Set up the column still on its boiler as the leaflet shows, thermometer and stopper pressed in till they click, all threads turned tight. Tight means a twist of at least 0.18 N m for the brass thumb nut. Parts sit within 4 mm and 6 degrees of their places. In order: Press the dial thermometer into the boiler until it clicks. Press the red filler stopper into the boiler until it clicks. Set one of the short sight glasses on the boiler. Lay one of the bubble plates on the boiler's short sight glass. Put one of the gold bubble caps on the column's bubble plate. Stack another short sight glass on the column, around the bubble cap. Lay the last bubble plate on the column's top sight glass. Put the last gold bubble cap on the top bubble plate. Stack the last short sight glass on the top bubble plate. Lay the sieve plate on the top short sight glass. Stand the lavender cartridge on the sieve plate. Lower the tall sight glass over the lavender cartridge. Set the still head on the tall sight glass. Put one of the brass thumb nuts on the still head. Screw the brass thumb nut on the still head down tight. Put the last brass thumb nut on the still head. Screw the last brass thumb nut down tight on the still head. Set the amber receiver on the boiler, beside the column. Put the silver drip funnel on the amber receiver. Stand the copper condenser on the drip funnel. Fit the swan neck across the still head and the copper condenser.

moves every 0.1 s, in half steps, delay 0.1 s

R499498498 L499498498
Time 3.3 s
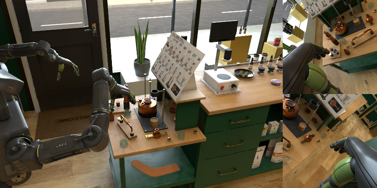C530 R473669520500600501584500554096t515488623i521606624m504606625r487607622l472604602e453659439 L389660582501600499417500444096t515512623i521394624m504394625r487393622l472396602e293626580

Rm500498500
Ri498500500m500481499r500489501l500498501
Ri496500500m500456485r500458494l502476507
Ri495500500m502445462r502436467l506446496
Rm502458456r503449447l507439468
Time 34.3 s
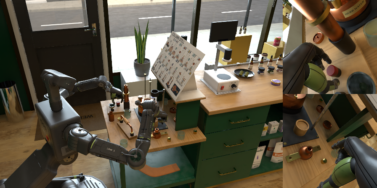C530 R523729553500600500563500578072t515488623i515606624m506544575r490540567l479539559e492718470 L451753658500600499407499464026t515482624i515425625m506457575r490460566l479461560e356727660

Lt500495500i500505500
hold
Lt500495500i500505500
Lt500496500i500505500
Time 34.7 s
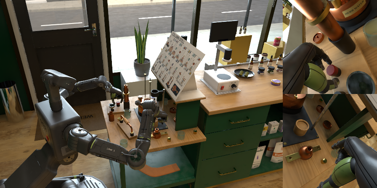C530 R523729553500600500563500578072t515488623i515606624m506544575r490540567l479539559e492718470 L451753658500600499407500464020t515478624i515429625m506457575r490460566l479461560e356727660

Lt500497500i500505500
Lt500497500i500505500
Lt500497500i499500500
Lt500496500
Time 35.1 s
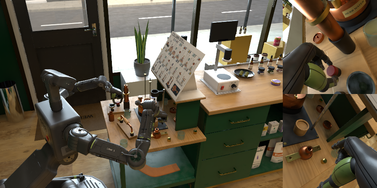C530 R523729553500600500563500578072t515488623i515606624m506544575r490540567l479539559e492718470 L451753658500600499407500464015t515474624i515433626m506457575r490460566l479461560e356727660

Lt500496500
Lt500501500i500502500
Lt501487496i503517495m500500498r500500498l500500498
Lt502473490i505531488m500500497r500500497
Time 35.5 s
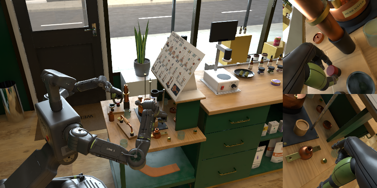C530 R523729553500600500563500578072t515488623i515606624m506544575r490540567l479539559e492718470 L451753658500600499407500464013t515472624i515432626m506456575r490460566l479461560e356727660

Lt504462482i507538481m500500497l501500497
Lt505463483m500500497r500500497
Lt510464483m500500497r500500497l501499497
Lt512468486i503533484m500500497r500500497
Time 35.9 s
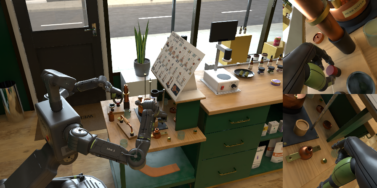C530 R523729553500600500563500578072t515488623i515606624m506544575r490540567l479539559e492718470 L451753658500600499407500464009t509470623i517435625m506456571r490460563l479461557e356727660

Lt512464483i505536482m500500497r500500497l500500498
Lt507474490i503526490l500500499
Lt500490498i501509498m500500501r500500501
Lt496501500i501499500l500500501
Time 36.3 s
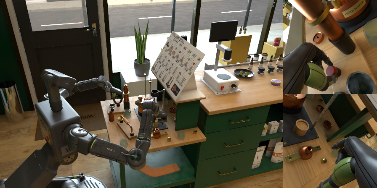C530 R523729553500600500563500578072t515488623i515606624m506544575r490540567l479539559e492718470 L451753658500600499407500464010t515470624i515435625m506456567r490460560l479460554e356727660

Lt496503500i501497500
Lt497504499i501496500
Lt500512500i500490500m500500502r500500502l500500502
L500498500t502510500i499490500m500500504
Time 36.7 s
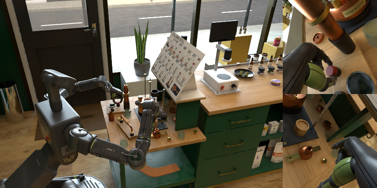C530 R523729553500600500563500578072t515488623i515606624m506544575r490540567l479539559e492718470 L451753658500600499407500464014t512473624i516431625m506456569r490460561l479460555e356727660

Lt503506501i499496500m500500504r500500503
Lm500500503l500500502
Lr500500502
Lt501499500r500500502
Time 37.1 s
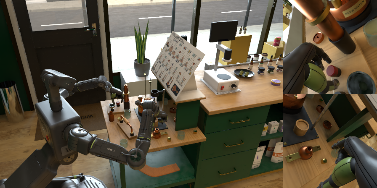C530 R523729553500600500563500578072t515488623i515606624m506544575r490540567l479539559e492718470 L451753658500600499407500464026t514482625i515425625m506457574r490460565l478460559e356727660

hold
Ll501501501
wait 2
L497498499
Lt500495500i499505500
hold
L498498501t500495500i500505500
Lt500495500i500506500
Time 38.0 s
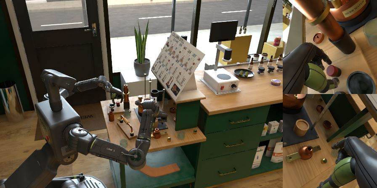C530 R523729553500600500563500578072t515488623i515606624m506544575r490540567l479539559e492718470 L451753658500600499407500464020t515478624i515429626m506457574r490460566l479461560e356727660

Lt500496500i500506500
Lt500496500i500506500
Lt500495500i500501500
Lt500495500
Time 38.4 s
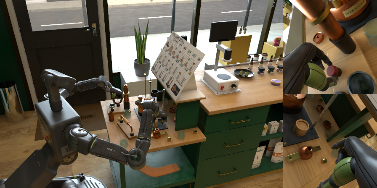C530 R523729553500600500563500578072t515488623i515606624m506544575r490540567l479539559e492718470 L451753658500600499407500464014t515473625i515433626m506457574r490460566l479461560e356727660

Lt501492498i502511497r500500499
Lt502479493i504527491m500500497r500500497l500500498
Lt504466484i507539482
Lt505462482i508539480m500500497r500500497l501500497
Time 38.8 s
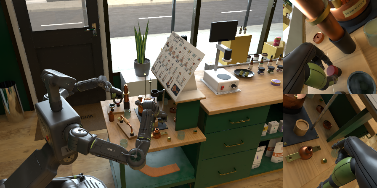C530 R523729553500600500563500578072t515488623i515606624m506544575r490540567l479539559e492718470 L451753658500600499407500464011t515471624i515435625m507456572r491460564l479461558e356727660

Li508539480m500500497r500500497
Lm500500497l501499497
L497498499m500500497r500500497
Lm500500497l500500498
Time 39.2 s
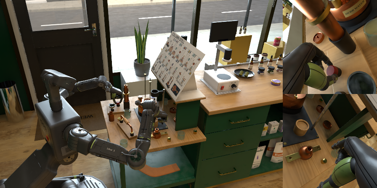C530 R523729553500600500563500578072t515488623i515606624m506544575r490540567l479539559e492718470 L451753658500600499407500464009t515470624i515435625m507456569r491460561l480461555e356727660

Lt504463482m500500497r499500497l500500498
L497494499
L496474498m500500497r500499498l500499498
L494452494
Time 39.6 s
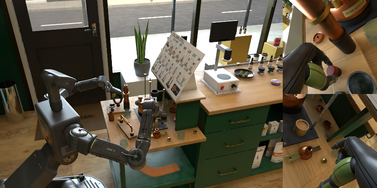C530 R523729553500600500563500578072t515488623i515606624m506544575r490540567l479539559e492718470 L451753658500600499407500464009t515470624i515435625m507456566r490460559l479460553e356727660

L481440481502496496500
L470436462503494493500i508540479m500499499r499499499l500499499
L472436442503492491500
L484438424505492492500
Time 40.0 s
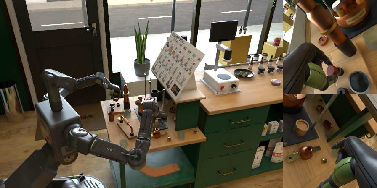C530 R523729553500600500563500578072t515488623i515606624m506544575r490540567l479539559e492718470 L447740653503600501408504461010t515470624i515435625m507456563r490459557l479459552e355722661

L508446416506492494500r500498499l500499499
L532456417505492497500
L557466422503492501500
L572472432501492502500e614472474
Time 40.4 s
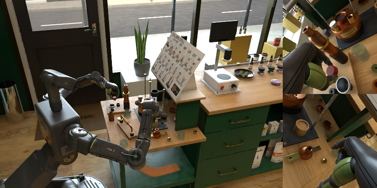C530 R523729553500600500563500578072t515488623i515606624m506544575r490540567l479539559e492718470 L451730635507600505411509456010t515470624i515435625m507455563r490457556l478458551e372719659

L584478446501494502500
L589482461499494503500
L597488477498496504500
L600492492495496503500
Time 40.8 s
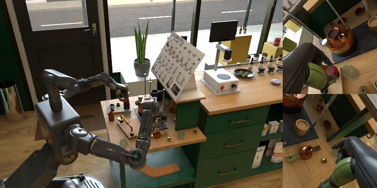C530 R523729553500600500563500578072t515488623i515606624m506544575r490540567l479539559e492718470 L470725625504600505413506451010t515470624i515435625m507455563r490457556l478458551e394713651

L599498505495498503500
L594502513495498503500
L579504515494498502500
L565508515496498501500
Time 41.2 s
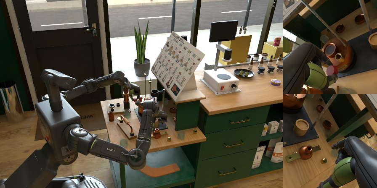C530 R523729553500600500563500578072t515488623i515606624m506544575r490540567l479539559e492718470 L491726625500600501414500449010t515470624i515435625m507455563r490457556l478458551e407710641

L544512512
L527514509499500498500
L510510505
hold
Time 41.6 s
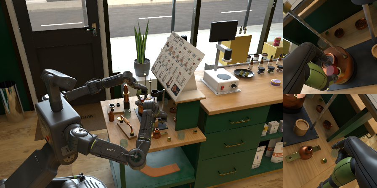C530 R523729553500600500563500578072t515488623i515606624m506544575r490540567l479539559e492717470 L500728627499600499414499449010t515470624i515435625m507455563r490457556l478458551e411709637

L497498502
hold
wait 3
L497498502
hold
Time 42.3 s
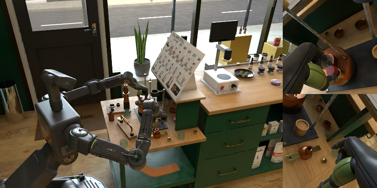C530 R523729553500600500563500578072t515488623i515606624m506544575r490540567l479539559e492718470 L500729628500600499414499449010t515470624i515435625m507455563r490457556l478458551e410710637

hold
hold
L497498499503500501500
L496502498
L498504497503500501500
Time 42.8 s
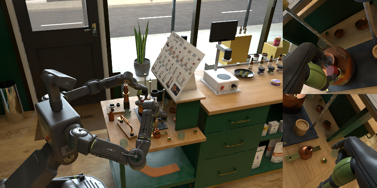C530 R523729553500600500563500578072t515488623i515606624m506544575r490540567l479539559e492717470 L499729628499600500414500449010t515470624i515435625m507455563r490457556l478458551e411710637

L497508499
L497508499
L497508499
L498508501
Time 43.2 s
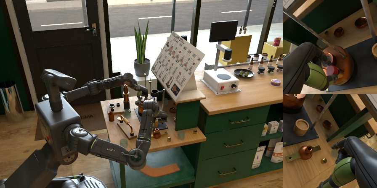C530 R523729553500600500563500578072t515488623i515606624m506544575r490540567l479539559e492718470 L499731627499600501414500449010t515470624i515435625m507455563r490457556l478458551e410711637

L498508501
L497508499
L497508499
L496510501
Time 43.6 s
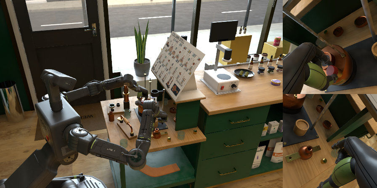C530 R523729553500600500563500578072t515488623i515606624m506544575r490540567l479539559e492717470 L500733627499600501414500449010t515470624i515435625m507455563r490457556l478458551e410712637

L496512501
L498516501e497504502
L498520501e495504503
L497524502
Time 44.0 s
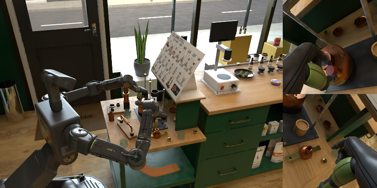C530 R523729553500600500563500578072t515488623i515606624m506544575r490540567l479539559e492717470 L500733627500600502414501449010t515470624i515435625m507455563r490457556l478458551e410712638

L497528502
L497532502
L495530503
L495532503
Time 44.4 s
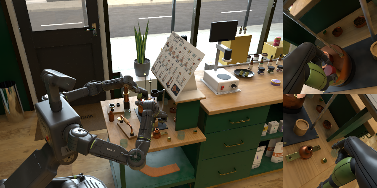C530 R523729553500600500563500578072t515488623i515606624m506544575r490540567l479539559e492717470 L500735627501600502414502449009t515469624i515435625m507455563r490457556l478458551e410713638

L494532506
L493494504500500500500t499483491i505529483
hold
Lt499483491i506529483
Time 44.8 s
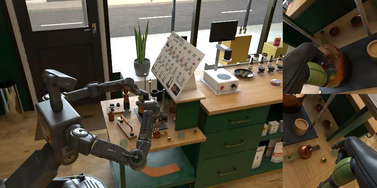C530 R523729553500600500563500578072t515488623i515606624m506544575r490540567l479539559e492717470 L501737625501600501413501450000t521450617i517446623m507455563r490457556l478458551e410714638

Lt499483490i506531482
Lt499482490
Li507532481
L493494507t499481490i507533481
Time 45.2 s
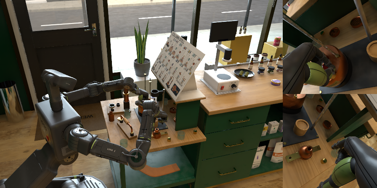C530 R523729553500600500563500578072t515488623i515606624m506544575r490540567l479539559e492717470 L501737625501600501413501451000t521450618i517445624m507455563r490457556l478458551e410714638

L494478506t494510507i499494502m499501512r500503510l501503509
L496458505
L498452504t494507505
L499464498t498500500i501506498m500500502
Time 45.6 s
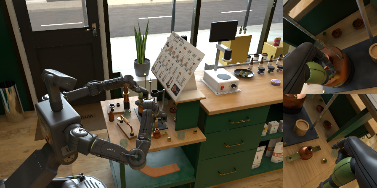C530 R523729554500600500563500578072t515488623i515606624m506544575r490540567l479539559e492717470 L501731626501600501413501450000t516458624i516440626m506457574r490460565l479461559e411710637

L501480497t502481491i504522491m500500498r500499498l500500499
Lt499499500i500504500m501500500r500499500l500500501
Lm500500501r500500501l500500501
Li496501501m500500501l500500501
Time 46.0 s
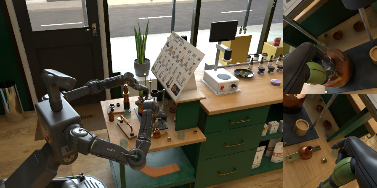C530 R523729553500600500563500578072t515488623i515606624m506544575r490540567l479539559e492717470 L501728625500600501413501450000t515457624i517444625m506457574r490460566l479461560e412709636

Li499504500
Lt500508500i499498500
L497492502499500498500t501521500i499483499
L493486504495502496500t501524500i499477500
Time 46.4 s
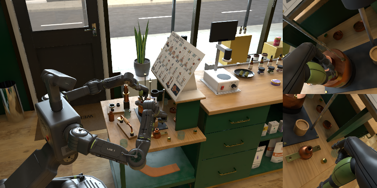C530 R523729553500600500563500578072t515488623i515606624m506544575r490540567l479539559e492717470 L501728625501600501413501450001t515465624i516442626m506457574r490460566l479461560e412709636

L489486509488504493500t500519500i499481500
L486494516483506489500
L484500520479508485500
L483500521476508485500
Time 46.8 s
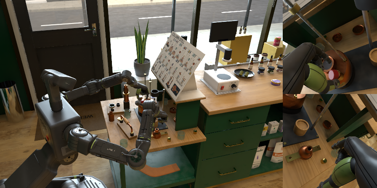C530 R523729553500600500563500578072t515488623i515606624m506544575r490540567l479539559e492717470 L499727628508599489411502454029t515483624i515423626m506457574r490460566l479461560e406713641

L484498520479506485500
L486498516483506489500
L490500511486504493500
L493498507490502495500
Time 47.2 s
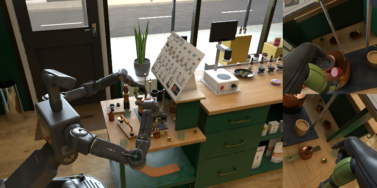C530 R523729553500600500563500578072t515488623i515606624m506544575r490540567l479539559e492717470 L497727631516596475410504457029t515484624i515423626m506457574r490460566l479461560e401718645

L493498504495502496500
hold
hold
hold
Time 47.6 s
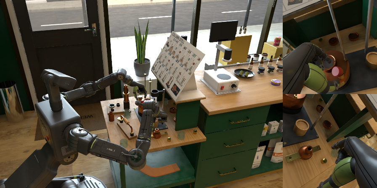C530 R523729553500600500563500578072t515488623i515606624m506544575r490540567l479539559e492717470 L497727631517595473410504458029t515484624i515423626m506457574r490460566l479461560e400719646

L502510496
L505522492
L505526492
L501520494
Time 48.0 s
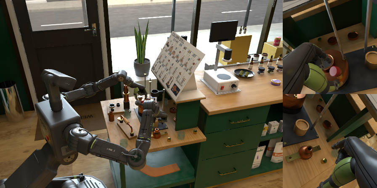C530 R523729553500600500563500578072t515488623i515606624m506544575r490540567l479539559e492717470 L498731630517595473410504458029t515484624i515423626m506457574r490460566l479461560e400721645

L499510496
L497502499
hold
Lt500494500i500506500
hold
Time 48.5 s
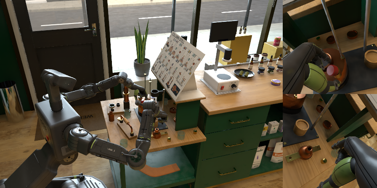C530 R523729553500600500563500578072t515488623i515606624m506544575r490540567l479539559e492717470 L498732629517595473410504458029t515484624i515423626m506457574r490460566l479461560e400722645

Lt500494500i500506500
Lt500495500i500506500
Lt500496500i500506500
Lt500496500i500507500
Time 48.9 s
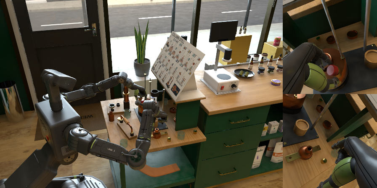C530 R523729553500600500563500578072t515488623i515606624m506544575r490540567l479539559e492717470 L498732629517595473410504457018t515477625i515431626m506457574r490460566l479461560e400722645

Lt500495500i500507500
Lt500495500i500502500
Lt500495499i501507498r500500499l500500499
L497498499498500501500t501488496i502514495m500500497r500500497l500500498
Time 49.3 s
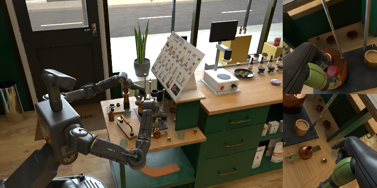C530 R523729553500600500563500578072t515488623i515606624m506544575r490540567l479539559e492717470 L498732630517595473410504457014t515474625i515434626m506457574r490460566l479461560e400722645

Lt502481494i504521492l501500497
Lt502480494i503521493m500500497r500500497
Lm500500497r500500497l501499497
Lm500500497r500500497
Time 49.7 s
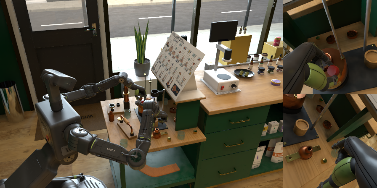C530 R523729553500600500563500578072t515488623i515606624m506544575r490540567l479539559e492717470 L498733629516595473410503457012t515473624i515436625m506457571r490460563l479461557e400722645

Lm500500497r500500497l501500498
Lm500500497r500500497l500500498
hold
Lm500500497r500499497l500500498
L499496498504500507500
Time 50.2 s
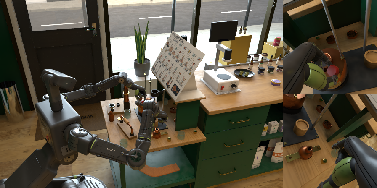C530 R523729553500600500563500578072t515488623i515606624m506544575r490540567l479539559e492717470 L498732629516595473410503457012t515473624i515436625m506456567r490460559l479460554e400722645

L502496496509500511500m500500497l500499498
L504496495511502514500
L502496496511502514500m500499498r499499499
L502494496511500514500
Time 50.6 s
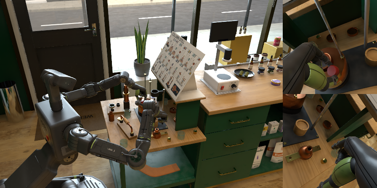C530 R523729553500600500563500578072t515488623i515606624m506544575r490540567l479539559e492717470 L499732629508597479409498458012t515473624i515436625m507456563r490459557l478459552e405717642

L503496498511500514500r500498499l500499499
L504496495510500515500
L504498495510498515500
L502498496511498514500
